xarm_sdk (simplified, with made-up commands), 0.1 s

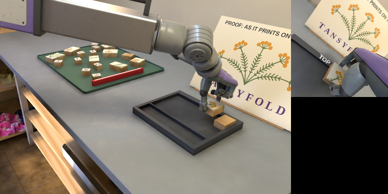R 686 -435 62, 0 1 -100, 100 1 0, 23, tips 15 15 122, 16 75 123, 7 32 71, -8 28 65, -16 31 56. Base. Camera 99 -868 443, 55 70 -46, 79 -61 2
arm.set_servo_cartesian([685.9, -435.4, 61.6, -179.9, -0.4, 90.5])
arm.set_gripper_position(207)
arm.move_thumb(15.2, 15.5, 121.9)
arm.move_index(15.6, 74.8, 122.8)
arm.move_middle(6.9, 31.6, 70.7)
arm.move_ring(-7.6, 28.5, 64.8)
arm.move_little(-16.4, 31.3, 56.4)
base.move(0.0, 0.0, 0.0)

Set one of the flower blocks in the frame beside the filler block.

arm.set_servo_cartesian([687.1, -436.0, 48.8, -180.1, -0.6, 90.6])
arm.set_gripper_position(69)
arm.move_thumb(16.2, 28.7, 119.7)
arm.move_index(16.1, 61.7, 121.1)
arm.move_middle(6.9, 31.3, 71.3)
arm.move_ring(-7.8, 28.2, 64.2)
arm.move_little(-16.1, 31.0, 57.3)
base.move(0.0, -0.1, 0.0)
